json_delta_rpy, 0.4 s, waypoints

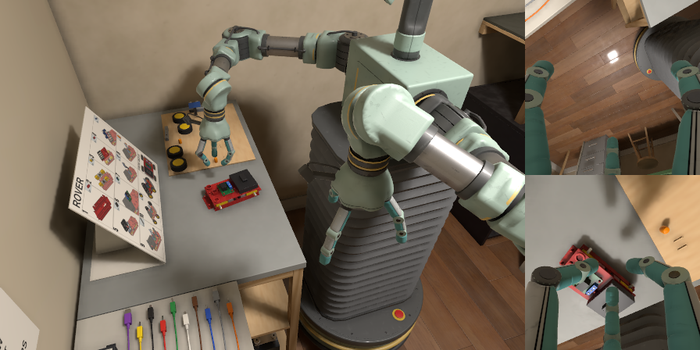R 499 -168 97, 10 2 -100, -92 -39 -10, 40, tips 0 -28 146, 24 14 146, -25 14 147. L 332 369 313, 0 0 -100, 0 -100 0, 142, tips 0 82 147, 71 -41 147, -71 -41 147. Base. Camera 596 734 825, -20 -72 -67, -96 28 -2

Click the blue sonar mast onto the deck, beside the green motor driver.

{"right": {"position": {"x": 3.4, "y": -163.1, "z": 6.2}, "rotation": {"roll": -1.7, "pitch": 2.2, "yaw": 26.4}, "thumb": {"thumb_x": 0.0, "thumb_y": -0.5, "thumb_z": 0.2}, "index": {"index_x": 0.1, "index_y": 0.2, "index_z": 0.0}, "middle": {"middle_x": 0.1, "middle_y": 0.6, "middle_z": -0.5}}, "left": {"position": {"x": 0.0, "y": -0.3, "z": 0.1}, "rotation": {"roll": 0.1, "pitch": 0.0, "yaw": 0.0}}}
